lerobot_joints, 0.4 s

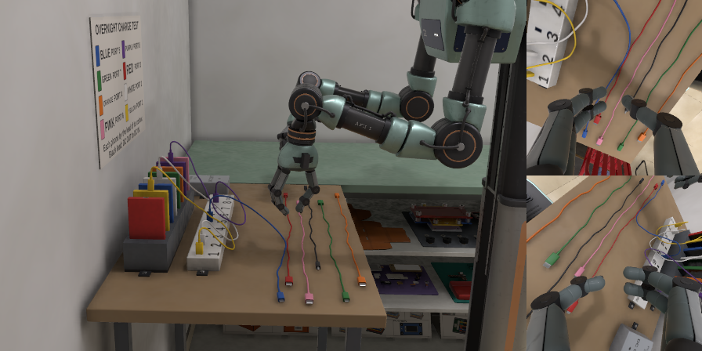R joints 0 6 103 43 -92 -43, 447 -123 999, 13 61 -78, 61 57 55, 22, tips 0 -20 129, 12 19 131, -12 19 131. L joints 2 3 108 5 -104 26, 444 239 982, 10 -5 -99, -91 -41 -7, 20, tips 0 19 145, 12 -18 147, -12 -18 146. Torso joints 908. Base. Camera 421 1462 1398, 7 -96 -27, -100 -7 1
{"right_j1.pos": 0.0, "right_j2.pos": 5.8, "right_j3.pos": 103.5, "right_j4.pos": 43.1, "right_j5.pos": -92.2, "right_j6.pos": -42.6, "right_grip.pos": 18, "right_thumb_x.pos": 0.0, "right_thumb_y.pos": -20.3, "right_thumb_z.pos": 129.5, "right_index_x.pos": 11.5, "right_index_y.pos": 19.2, "right_index_z.pos": 130.8, "right_middle_x.pos": -11.5, "right_middle_y.pos": 19.3, "right_middle_z.pos": 130.5, "left_j1.pos": 2.0, "left_j2.pos": 2.6, "left_j3.pos": 107.5, "left_j4.pos": 5.4, "left_j5.pos": -103.5, "left_j6.pos": 26.0, "left_grip.pos": 16, "left_thumb_x.pos": 0.0, "left_thumb_y.pos": 19.2, "left_thumb_z.pos": 145.3, "left_index_x.pos": 11.5, "left_index_y.pos": -18.4, "left_index_z.pos": 146.5, "left_middle_x.pos": -11.5, "left_middle_y.pos": -18.2, "left_middle_z.pos": 146.4, "t1.pos": 908.5, "forward.pos": 0.0, "left.pos": 0.0, "turn_left.pos": 0.0}

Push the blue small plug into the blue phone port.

{"right_j1.pos": -0.2, "right_j2.pos": 4.6, "right_j3.pos": 104.1, "right_j4.pos": 41.6, "right_j5.pos": -92.7, "right_j6.pos": -42.5, "right_grip.pos": 18, "right_thumb_x.pos": 0.0, "right_thumb_y.pos": -19.3, "right_thumb_z.pos": 129.5, "right_index_x.pos": 11.5, "right_index_y.pos": 19.4, "right_index_z.pos": 130.5, "right_middle_x.pos": -11.5, "right_middle_y.pos": 20.0, "right_middle_z.pos": 130.3, "left_j1.pos": 1.7, "left_j2.pos": 4.1, "left_j3.pos": 107.7, "left_j4.pos": 7.2, "left_j5.pos": -103.3, "left_j6.pos": 26.4, "left_grip.pos": 16, "left_thumb_x.pos": 0.0, "left_thumb_y.pos": 19.5, "left_thumb_z.pos": 145.3, "left_index_x.pos": 11.5, "left_index_y.pos": -18.8, "left_index_z.pos": 146.3, "left_middle_x.pos": -11.5, "left_middle_y.pos": -18.4, "left_middle_z.pos": 146.4, "t1.pos": 908.5, "forward.pos": -4.3, "left.pos": 16.7, "turn_left.pos": 2.1}
